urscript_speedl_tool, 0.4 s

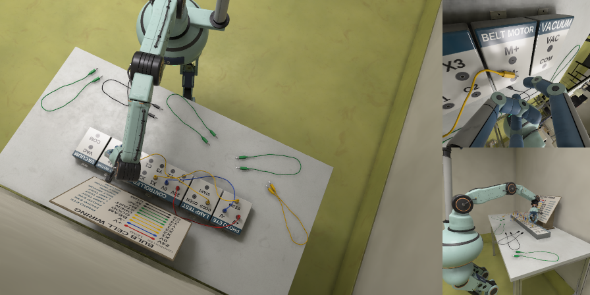R -247 1429 422, -27 82 50, -41 -57 71, 32, tips 0 28 102, 19 11 147, -19 11 146. Base. Camera 1531, 11 95 30, 99 -11 0

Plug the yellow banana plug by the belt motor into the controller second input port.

speedl(in_tool([0.000, -0.007, 0.011, 0.00, 0.00, 0.00]), a=5)
rq_move(196)
set_thumb([0.000, 0.000, 0.000])
set_index([0.000, 0.000, 0.000])
set_middle([0.000, 0.000, 0.000])
set_base([0.000, 0.000, 0.000])
